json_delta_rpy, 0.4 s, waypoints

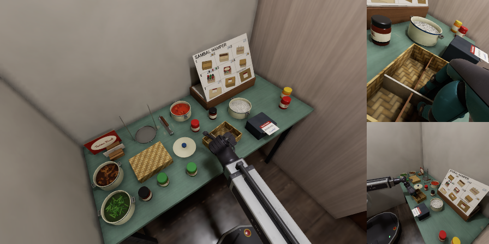R 560 -323 44, 25 -4 -97, -12 -99 1, 10, tips 15 35 122, 24 60 122, 7 60 123, -8 31 78, -18 32 69. Base. Camera 321 118 847, 49 -40 -77, -72 -68 -11

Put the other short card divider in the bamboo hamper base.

{"arm": {"position": {"x": 1.4, "y": 1.9, "z": 27.2}, "rotation": {"roll": 0.0, "pitch": -0.1, "yaw": 1.0}, "thumb": {"thumb_x": -0.1, "thumb_y": -0.1, "thumb_z": -0.1}, "index": {"index_x": 0.0, "index_y": 0.2, "index_z": -0.1}, "middle": {"middle_x": 0.0, "middle_y": 0.1, "middle_z": 0.0}, "ring": {"ring_x": -0.2, "ring_y": -0.3, "ring_z": -0.6}, "little": {"little_x": 0.0, "little_y": 0.0, "little_z": 2.0}}, "base": {"forward": 0.0, "left": 0.1, "turn_left": 0.0}}
